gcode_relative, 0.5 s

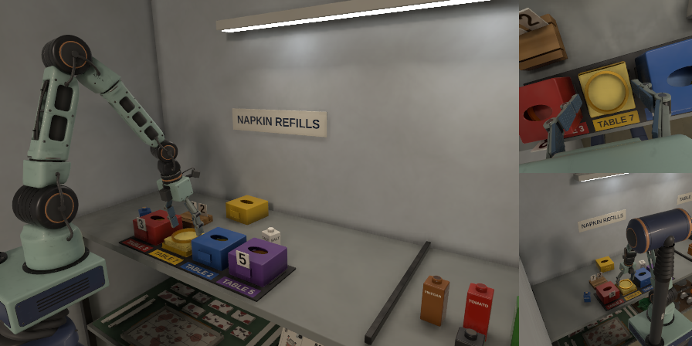R 426 -38 72, 21 0 -98, -1 -100 0, 110. Base. Camera -323 -917 562, 77 58 -27, 60 -80 -3

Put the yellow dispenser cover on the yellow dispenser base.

G91 G1 X89.0 Y-0.6 Z18.3 A0.0 B0.0 C-2.0 S137.6
